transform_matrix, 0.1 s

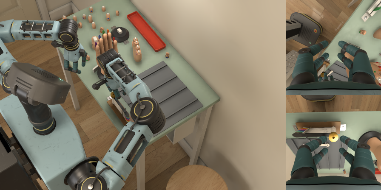R 393 152 870, 8 -1 -100, 4 100 0, 31, tips 18 -23 131, 19 24 131, -19 23 131, -19 -23 131. L 319 335 900, 0 0 -100, 84 54 0, 23, tips 19 20 131, 19 -20 131, -19 -20 131, -19 19 131. Base. Camera -35 -615 2227, 31 43 -85, 80 -59 -1
right matrix: -0.995 0.045 0.085 0.393 0.044 0.999 -0.006 0.152 -0.085 -0.003 -0.996 0.870; gripper: 0.031; thumb: 0.018 -0.023 0.131; index: 0.019 0.024 0.131; middle: -0.019 0.023 0.131; ring: -0.019 -0.023 0.131
left matrix: -0.543 0.839 0.004 0.319 0.839 0.543 -0.001 0.335 -0.003 0.003 -1.000 0.900; gripper: 0.023; thumb: 0.019 0.020 0.131; index: 0.019 -0.020 0.131; middle: -0.019 -0.020 0.131; ring: -0.019 0.019 0.131
base: 0.000 0.000 0.000

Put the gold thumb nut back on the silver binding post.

right matrix: -0.796 -0.601 0.068 0.390 -0.599 0.799 0.048 0.164 -0.083 -0.003 -0.997 0.869; thumb: 0.018 -0.024 0.132
left middle: -0.019 -0.019 0.131
